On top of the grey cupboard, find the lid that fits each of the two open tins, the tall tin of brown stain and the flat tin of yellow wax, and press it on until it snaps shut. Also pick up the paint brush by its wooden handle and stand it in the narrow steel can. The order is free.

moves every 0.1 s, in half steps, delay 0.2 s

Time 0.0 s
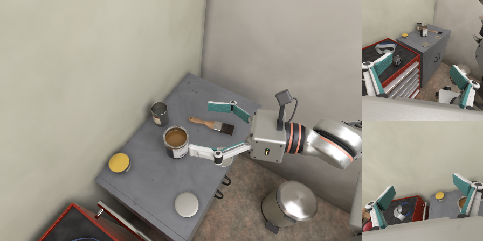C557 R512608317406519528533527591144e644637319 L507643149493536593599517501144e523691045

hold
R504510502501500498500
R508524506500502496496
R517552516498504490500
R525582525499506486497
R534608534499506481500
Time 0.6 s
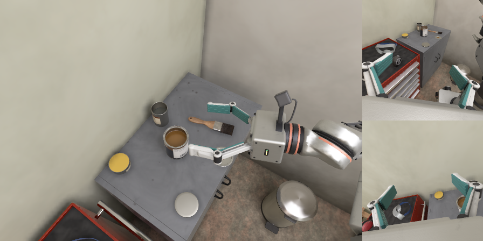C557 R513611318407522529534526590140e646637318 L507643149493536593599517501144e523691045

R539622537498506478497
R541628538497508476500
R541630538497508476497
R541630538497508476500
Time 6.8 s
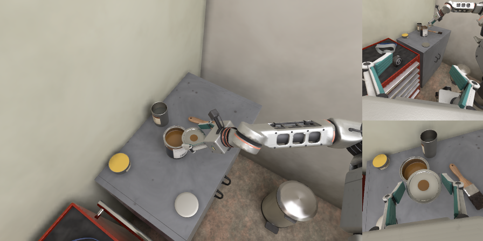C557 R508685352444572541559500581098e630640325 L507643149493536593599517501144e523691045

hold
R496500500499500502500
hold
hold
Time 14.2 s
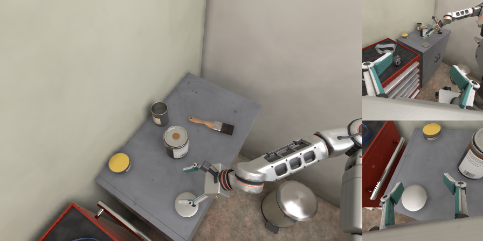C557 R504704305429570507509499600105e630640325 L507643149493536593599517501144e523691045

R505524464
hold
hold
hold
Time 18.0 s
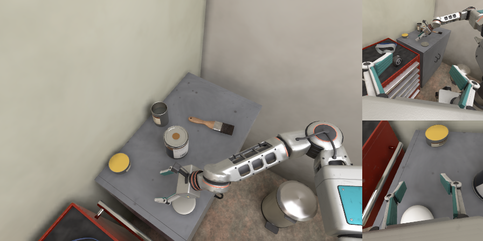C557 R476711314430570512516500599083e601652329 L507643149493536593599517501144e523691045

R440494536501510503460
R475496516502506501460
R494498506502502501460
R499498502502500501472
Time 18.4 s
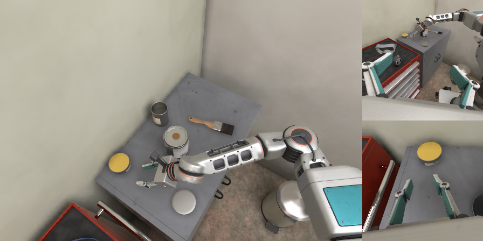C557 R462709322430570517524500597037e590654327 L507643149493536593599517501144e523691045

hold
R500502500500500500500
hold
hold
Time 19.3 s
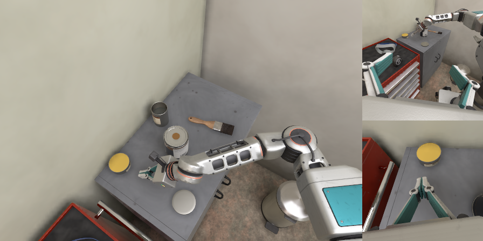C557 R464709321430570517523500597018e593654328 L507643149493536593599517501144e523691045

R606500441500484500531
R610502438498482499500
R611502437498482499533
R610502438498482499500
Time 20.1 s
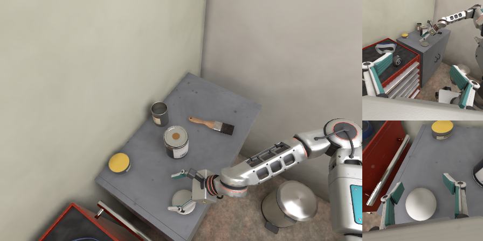C557 R497709303428569504506500600109e623643327 L507643149493536593599517501144e523691045

hold
R505502496500498500500
hold
hold
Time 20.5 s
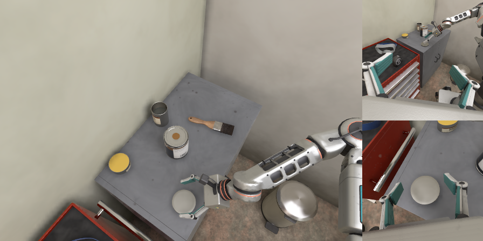C557 R503709299428569502503500600109e627641326 L507643149493536593599517501144e523691045

hold
R500514500
R500528500
R500546500
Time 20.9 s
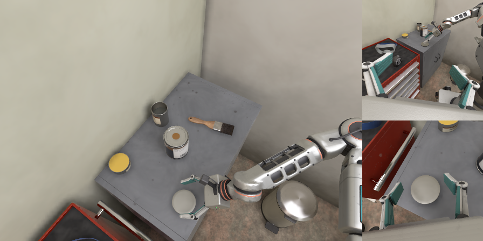C557 R503710299428569502502500600109e626641326 L507643149493536593599517501144e523691045

R500554500
R500552500
R500538500
R500522500
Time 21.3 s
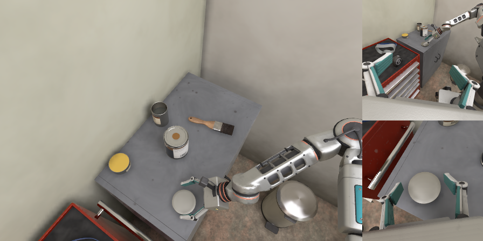C557 R503718299428569501502500600109e624643327 L507643149493536593599517501144e523691045

hold
hold
R500500500500500500460
R500500500500500500460
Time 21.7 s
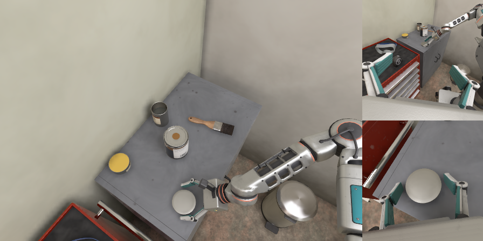C557 R503721299428569502502500600109e623643327 L507643149493536593599517501144e523691045

R500500500500500500460
R500500500500500500460
R500500500500500500490
R500500500500500500490
R500500500500500500490
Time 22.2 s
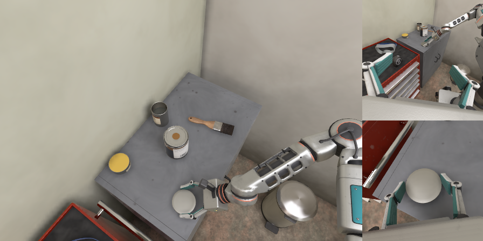C557 R503721299428569502502500600093e623643327 L507643149493536593599517501144e523691045

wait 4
R500486500
R496470503
R474456515500504500500
R446452530500508500500
R417462546500512500500
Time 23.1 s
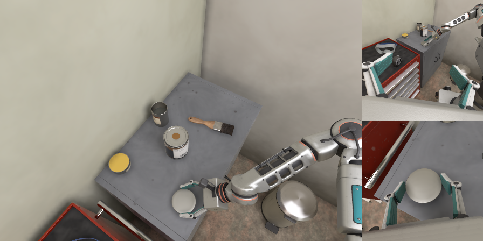C557 R502717300428569502503500600093e623643327 L507643149493536593599517501144e523691045

R399474557500516500500
R390482562500518500500
R387486564500518500500
R386486566502518501500
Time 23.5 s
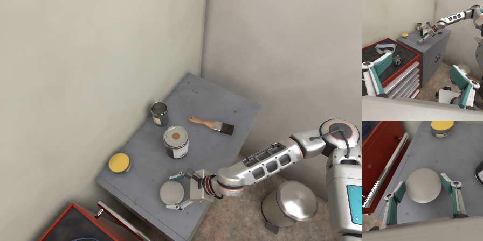C557 R487712308429570507510500599093e612647329 L507643149493536593599517501144e523691045

R386488566502518501500e400532497
R387488564502518501500e400522492
R387488564502518501500e398518487
R387486563502518501500
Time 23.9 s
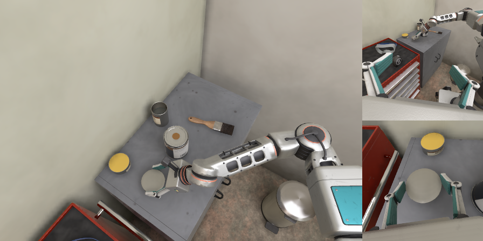C557 R468710319430570514520500598093e596653328 L507643149493536593599517501144e523691045

R396488560502518501500
R415490550502514501500
R438494535502510501500
R466496521502506501500
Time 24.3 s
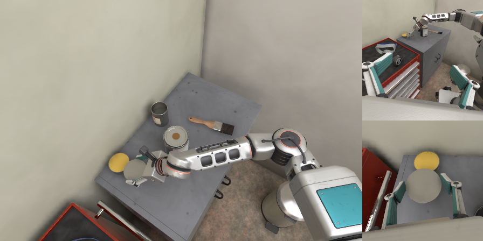C557 R450708329431570520529500596093e579656325 L507643149493536593599517501144e523691045

R485498510
hold
hold
hold
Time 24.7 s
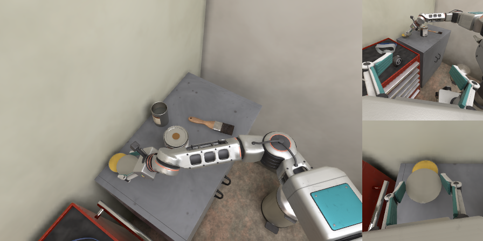C557 R446707332432570523531500595093e575657324 L507643149493536593599517501144e523691045

R488504505
R476506512
R454512523
R440516532
R441516530
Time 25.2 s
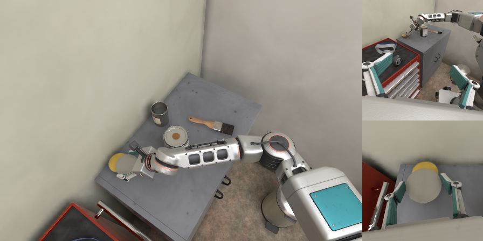C557 R444708333432570523531500595093e571657322 L507643149493536593599517501144e523691045

R453512525
R474510515
R487510507
R496512503
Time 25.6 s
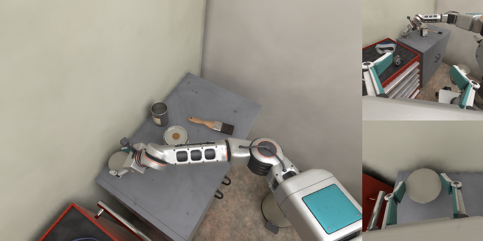C557 R435711337432570522531500595093e563659318 L507643149493536593599517501144e523691045

R500512500
R500512500
R500512500
R500512500
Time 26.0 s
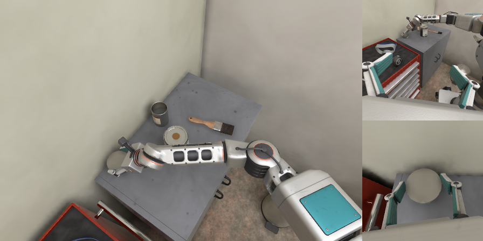C557 R434713338432569523532500595093e562660318 L507643149493536593599517501144e523691045

R500514500
hold
hold
hold
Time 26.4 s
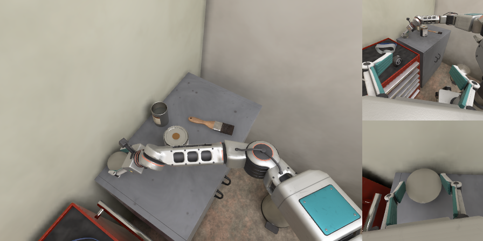C557 R434715338432569523531500595093e562661318 L507643149493536593599517501144e523691045

R500514500
R500524500
R500534500
R500544500
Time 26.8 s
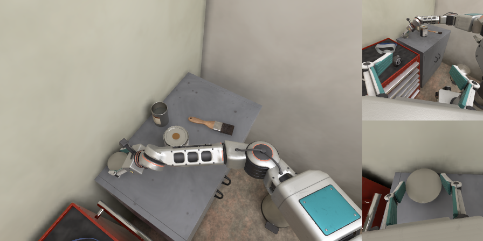C557 R434715338431569523531500595093e562661318 L507643149493536593599517501144e523691045

R500546500
hold
hold
hold
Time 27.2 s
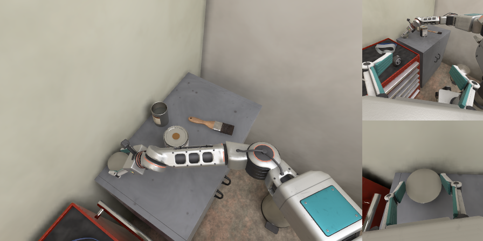C557 R434715338430567523531500595093e563662318 L508643149493536593598517501144e523691045

R500522500
R500506500497500494516
R500502500
hold
R498496499
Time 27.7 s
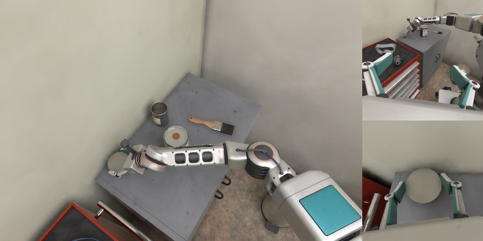C557 R434716338431569523531500595097e563662318 L507643149493536593599517501144e523691045

hold
hold
hold
R500484500
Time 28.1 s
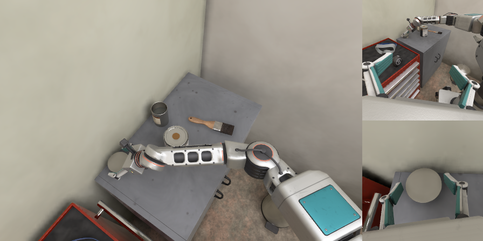C557 R434715338431569522531500595109e563662318 L507643149493536593599517501144e523691045

R503466504501500498496
R517444518500500496500
R537432538498502490491
R561432560494502486500
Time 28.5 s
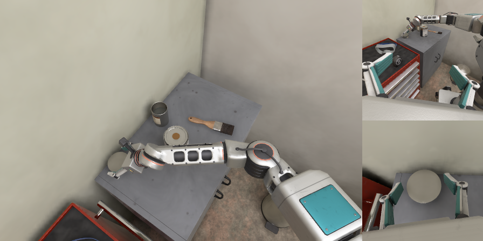C557 R434711339432570522531500595109e563660318 L507643149493536593599517501144e523691045

R580440576492500480495
R588450585492500477500
R591454589492500477494
R591456589492500477500
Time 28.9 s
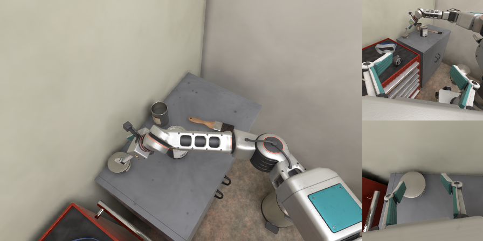C557 R446700350439577521532500595095e569653322 L507643149493536593599517501144e523691045

R594458588492500477495
R594460588492500477500
R595464589493500476494
R599472587493502476500
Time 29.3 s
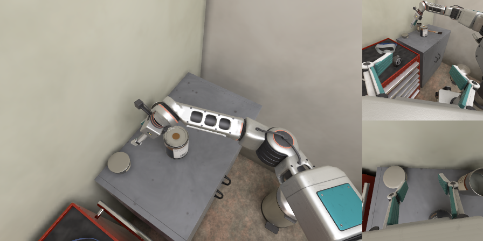C557 R461693365449585517532500595084e572648323 L507643149493536593599517501144e523691045

R602482586493502476494
R607498580493502476500
R610516574493500476495
R610536565493500476500
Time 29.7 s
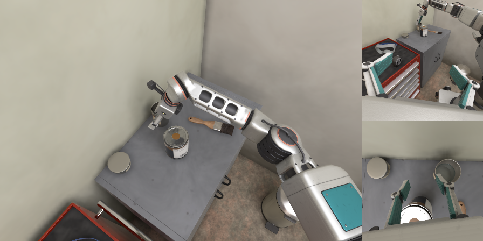C557 R478690379461591513532501595072e571643323 L507643149493536593599517501144e523691045

R611550555493500476495
R614558545493502478500
R617562535493502478496
R617564528495502479500
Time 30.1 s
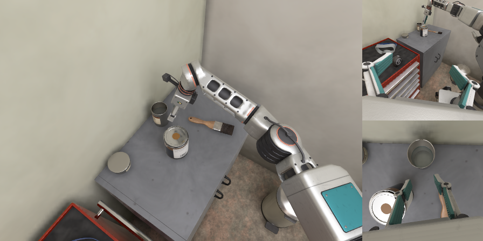C557 R497697389474596508532501595061e572643323 L507643149493536593599517501144e523691045

R610562522494500481500
R589550516494500486500
R567536511497500489500
R537520506
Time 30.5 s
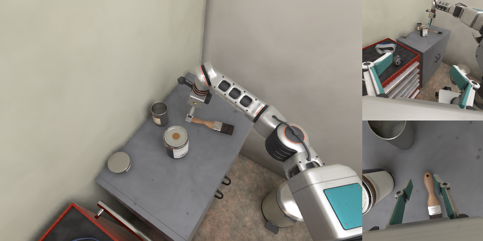C557 R515707393484599505533500594057e580646326 L507643149493536593599517501144e523691045

hold
R504504500
hold
hold
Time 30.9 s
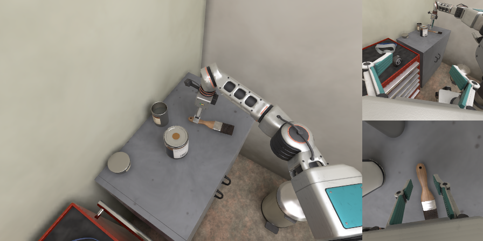C557 R520709394486599505533500594057e583647326 L507643149493536593599517501144e523691045

hold
R505512498498500499500
R509526496
R510544494
R509554496500498500500
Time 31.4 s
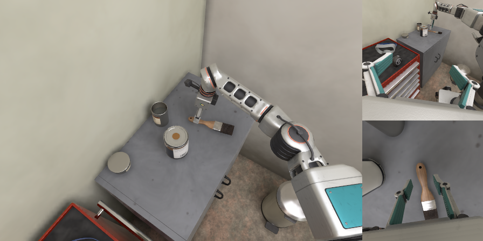C557 R520711394487599504533500594057e583647327 L507643149493536593599517501144e523691045

R504550497
R501540498
hold
R500510500
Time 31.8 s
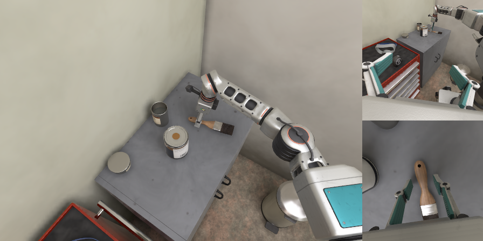C557 R521719393487599504532500595057e585650327 L507643149493536593599517501144e523691045

hold
R500500500500500500460
R500500500500500500460
R500500500500500500460
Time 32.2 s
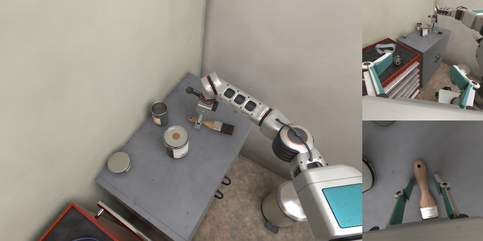C557 R521720393487599504532500595055e585651327 L507643149493536593599517501144e523691045

R500500500500500500465
hold
hold
hold
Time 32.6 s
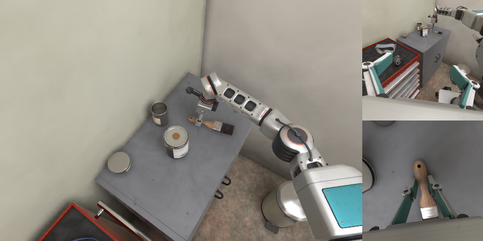C557 R521720393487599504532500595028e585651327 L507643149493536593599517501144e523691045

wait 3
R500484500
R497464501501500503500
R491430500502500513500
R484402500506498523500
R478382502508498536500
R474374502511496542500
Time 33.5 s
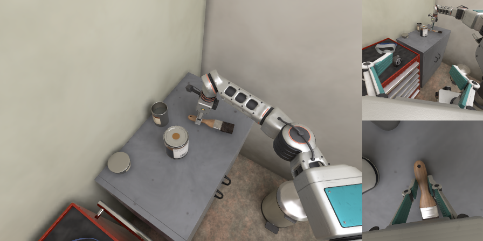C557 R520713393483598505532500595028e590648328 L507643149493536593599517501144e523691045

R472370501512496545500
R472370501511496547500
R470372500511496547500
R470378502511496547500
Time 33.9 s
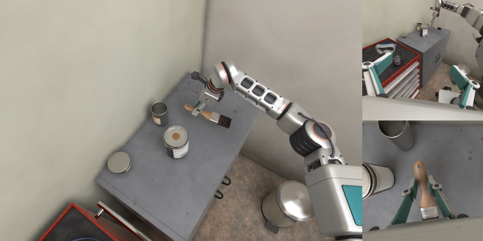C557 R516693394461591511530501595028e603646329 L507643149493536593599517501144e523691045

R468386501511496544500
R465396502511496544500
R462408503511498544500
R461418502512498545500
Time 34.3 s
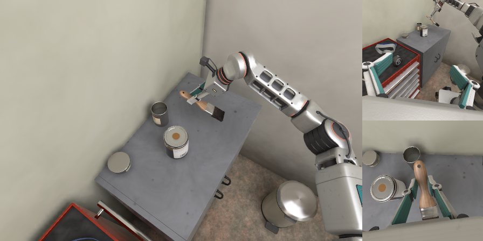C557 R511673394438577515527503596028e611645329 L507643149493536593599517501144e523691045

R458430503511498547500e533512497
R454440501511496547500e528514499
R450452501511496547500e522516498
R445460500513496548500
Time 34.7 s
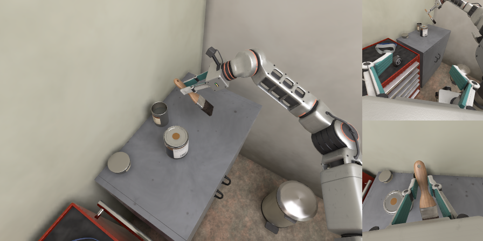C557 R504659394421558519525503597028e617646328 L507643149493536593599517501144e523691045

R444470502513496548500
R444480502511496547500
R448490504511498542500
R451494503509498539500
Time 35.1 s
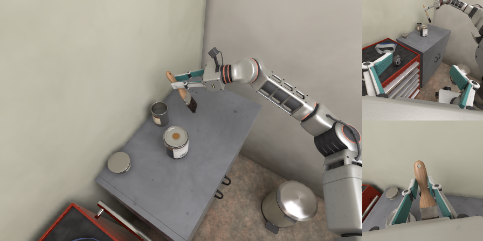C557 R495653394408533519521502598028e618648328 L507643149493536593599517501144e522691045

R457498504509500534500
R461496502508500532500
R463498501507500529500
R465498502506500528500
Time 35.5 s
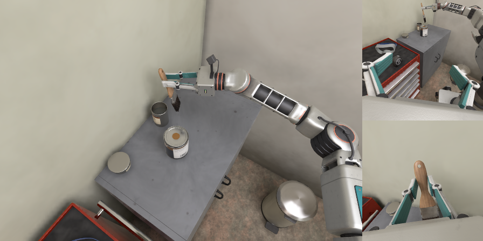C557 R486652394402510519519501598028e615650328 L507643149493536593599517501144e522691045

R467496503507498526500
R466494505507498526500e451484503
R475496505507500522500
R486496504
